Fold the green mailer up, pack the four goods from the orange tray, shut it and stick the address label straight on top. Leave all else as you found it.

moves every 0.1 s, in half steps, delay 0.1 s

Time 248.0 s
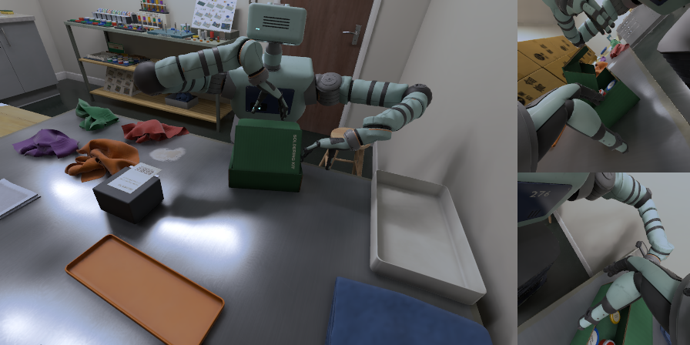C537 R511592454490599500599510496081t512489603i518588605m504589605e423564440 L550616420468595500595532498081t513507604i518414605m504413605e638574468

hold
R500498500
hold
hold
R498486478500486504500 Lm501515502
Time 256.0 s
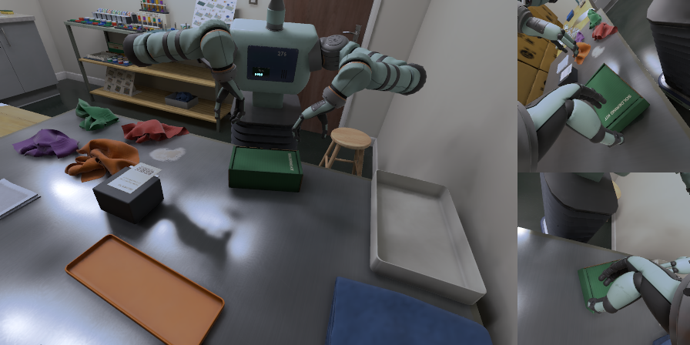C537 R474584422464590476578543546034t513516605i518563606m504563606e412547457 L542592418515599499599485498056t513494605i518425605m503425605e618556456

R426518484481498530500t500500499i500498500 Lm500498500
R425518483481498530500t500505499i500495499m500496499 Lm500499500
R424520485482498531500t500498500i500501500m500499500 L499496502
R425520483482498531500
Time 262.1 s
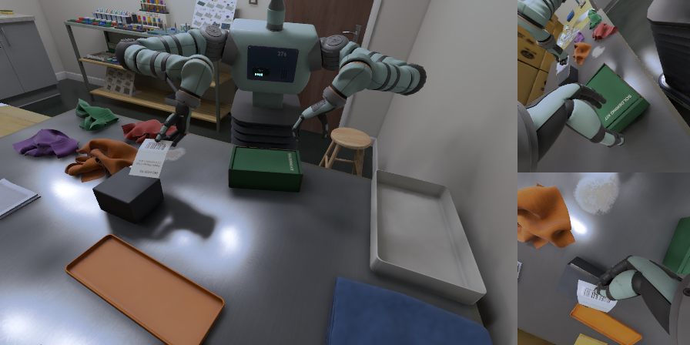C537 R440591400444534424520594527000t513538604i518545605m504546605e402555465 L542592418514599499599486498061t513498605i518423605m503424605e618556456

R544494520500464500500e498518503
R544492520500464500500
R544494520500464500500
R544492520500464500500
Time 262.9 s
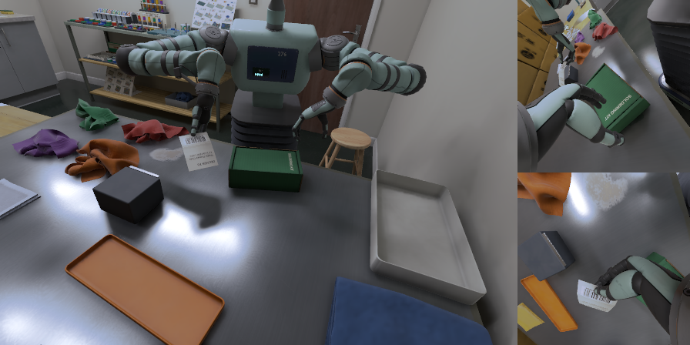C537 R460589407490534407504594534000t513538604i518545605m504546605e400560467 L542592418514599499599486498061t513498605i518423605m503424605e618556456

R542494515500464500500
R541494514500464500500
R541496514500464500500
R542496515501464498500
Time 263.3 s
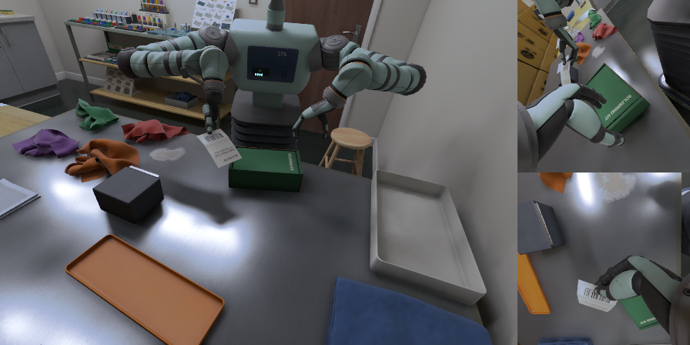C537 R471589411519534408493594533000t513538604i518545605m504546605e401563466 L542592418514599499599486498061t513498605i518423605m503424605e618556456

R542494515501464498500e508522498
R542494515500464500500
R541496514500464500500i499488495m500492496
R542496512498464499500
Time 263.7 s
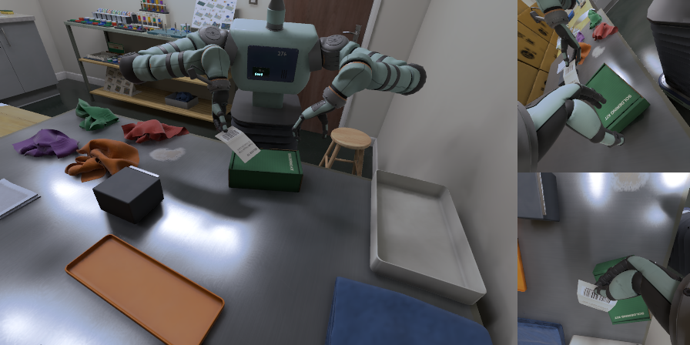C537 R480588414540535415485594531000t513538604i518545605m504546605e402565466 L542592418514599499599486498061t513498605i518423605m503424605e618556456

R542496512498464499500
R543496513500462500500
R542496510500464500500
R542502510500466500500
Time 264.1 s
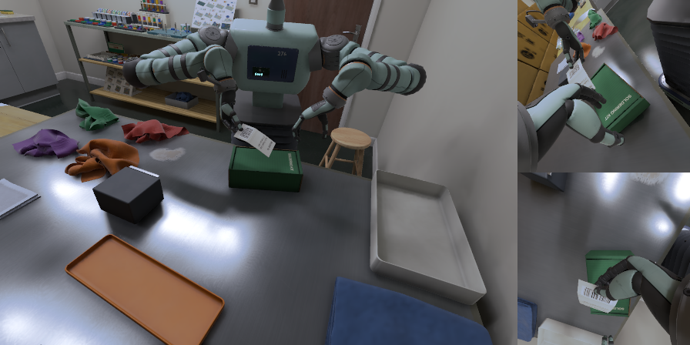C537 R492588417565534432476594525000t513538604i519545605m503546605e406569463 L542592418514599499599486498061t513498605i518423605m503424605e618556456

R535526511500470500500
R526544510500476500500
R513530505
hold
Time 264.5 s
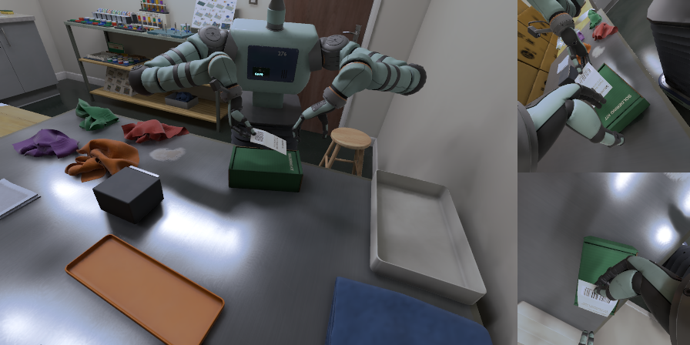C537 R499594419577535446472594520000t513538604i519545605m503546605e408574463 L542592418514599499599486498061t513498605i518423605m503424605e618556456

hold
R500498504
R501498503499498502500
R506496501495498513500
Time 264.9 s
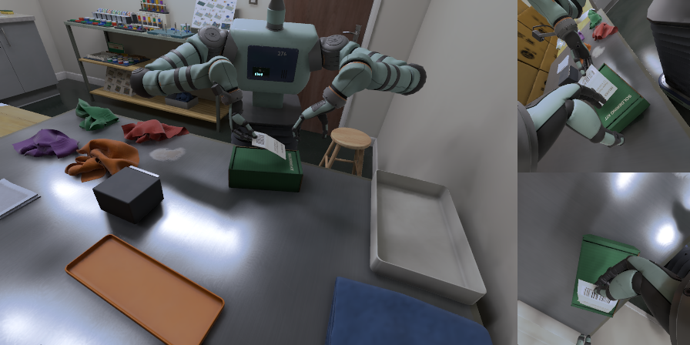C537 R500595419577535447471594519000t513538604i519545605m503546605e409575463 L542592418514599499599486498061t513498605i518423605m503424605e618556456

R512496502491500527500e533476466
R516498504490500534500t503518492i498487494
R513502505491500532500 L496502503
R503516504495500520500 L471528502
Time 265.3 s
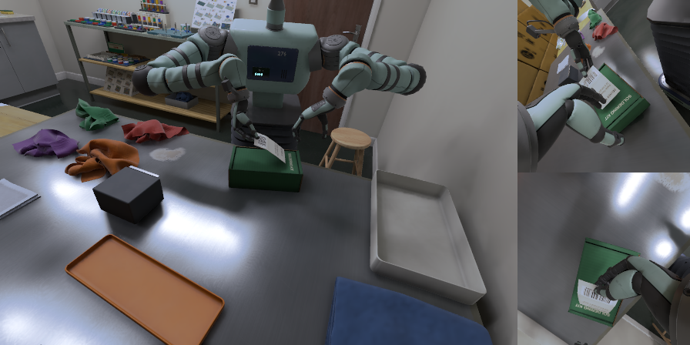C537 R502596419570546445453587513000t513537604i518545605m503546605e416569456 L542592418514599499599486498061t513498605i518423605m503424605e618556456

R494532503 L445558504
R489536503 L438572504502500501500
R490526501 L447572505
R495512502 L470550504
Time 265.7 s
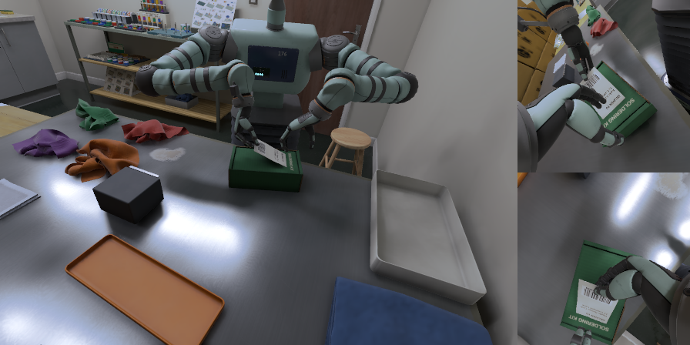C537 R501603419567550445448584512000t513537604i518545605m503546605e416573457 L531605418514599501599486498062t513498605i518423605m503424605e609566452

L493524505
L503508504
R501498503
Li500501500
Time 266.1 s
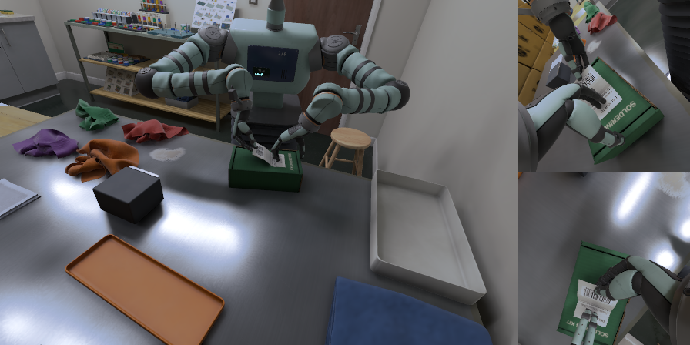C537 R500604419567549445448584512000t513537604i518545605m503546605e416573458 L528610419513599500599487498062t513498605i518423605m503424605e609568452

hold
hold
Rt502510496i499494497m500496498
Rt500501500i500499500m500499500 L502502501m501499501
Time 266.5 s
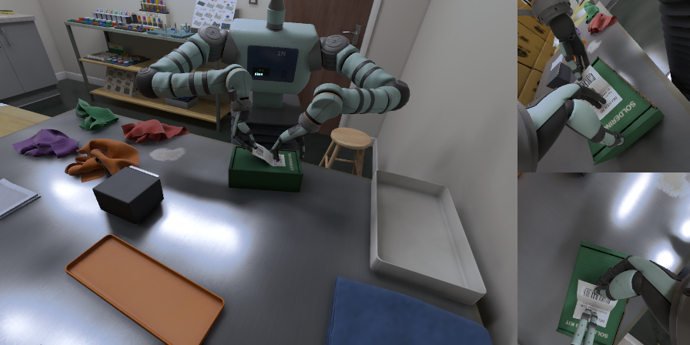C537 R500604419567549445448584512000t513537604i518544605m503546605e416574458 L528610419513599500599487498061t513498605i518423605m503424605e609568452

Rt500499500i500501500m500501500
Rt500499500i500502500m500502500 Li500501500
Rt500498500i500503500m500502500
Rt500497500i500503500m500503500 Lm500498501
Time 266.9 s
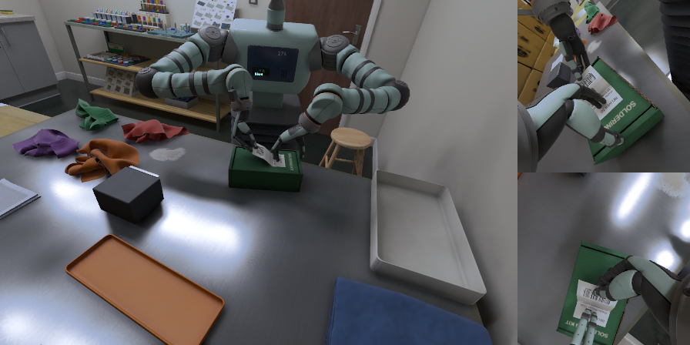C537 R500604419567549445448584512000t513535605i518546605m503548605e416574458 L528610418513599500599487498061t513498605i518424605m504424605e609568452

Rt500489500i500510500m500509500 Li500499500
Ri500511500 Li500499500
Ri500511500
hold
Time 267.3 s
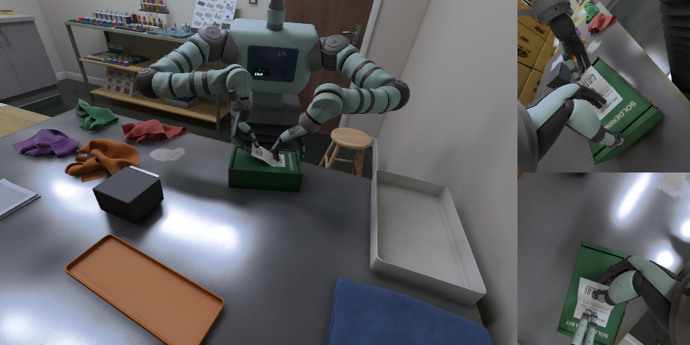C537 R500604419567549445448584512014t513528605i518554605m503555605e416574457 L528610418513599500599487498061t513498605i518424605m504424605e609568452

Lm500497502
Ri500497500
Ri500495500
Ri500495500 Lm499497501
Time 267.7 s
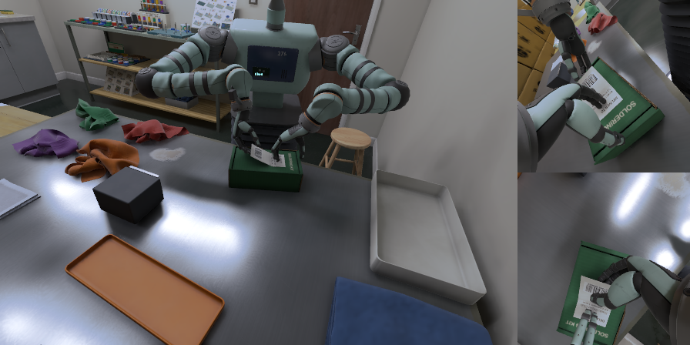C537 R500604419567549445448584512021t513524605i518559605m503557605e416574457 L528610418513599500599487498061t513498605i518423605m504424606e609568452

R495496502
R485496503
R476496502
R471496502i500498500m500499500 L501506503
